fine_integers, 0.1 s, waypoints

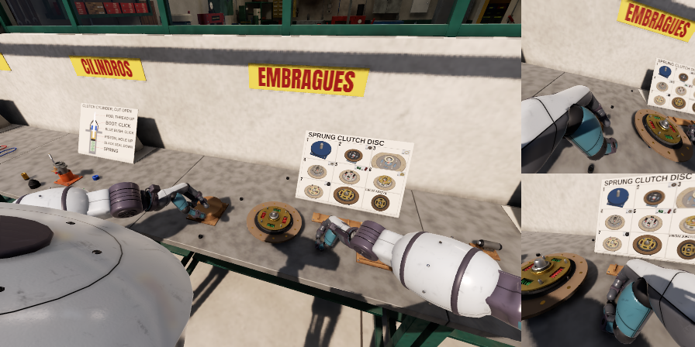R 720 -230 -1, 2 53 -85, 100 -7 -2, 1, tips 24 42 133, 27 72 135, 9 54 86. L 668 181 120, 13 -69 -71, -98 -19 0, 15, tips 22 -33 153, 23 -83 155, 8 -55 92. Base. Camera 113 -175 704, 80 20 -57, 23 -97 -2
71968,-23033,-76,-19828,-18301,-5445,117,2435,4152,13262,2687,7229,13531,892,5390,8575,66770,18144,12036,19453,-16134,8067,1468,2194,-3350,15322,2302,-8258,15458,809,-5458,9247,0,0,0

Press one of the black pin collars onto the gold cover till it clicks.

71971,-23045,-84,-19827,-18299,-5443,0,2444,4404,13141,2698,6980,13419,889,5377,8541,66777,18102,12003,19453,-16133,8066,1409,2183,-3366,15322,2329,-8303,15495,798,-5476,9257,-6,-37,-3
